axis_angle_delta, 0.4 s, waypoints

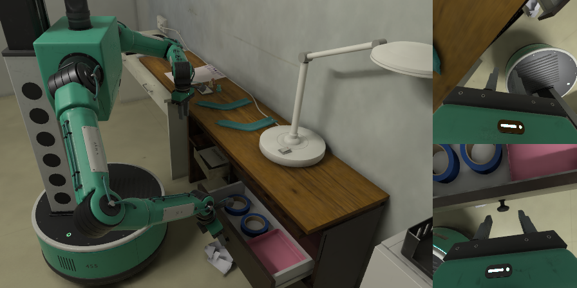R 499 -344 82, 33 15 -93, 40 -92 -1, 60. L 384 152 317, 0 0 -100, -55 -83 0, 28. Camera 401 -1255 1080, 8 83 -55, 100 -8 2

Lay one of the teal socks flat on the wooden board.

right position: -0.6 -0.4 8.8; rotation: -0.42 0.91 -0.02 5.9; gripper: 10.0
left position: 4.5 -1.0 2.2; rotation: 0.01 -0.01 -1.00 17.7
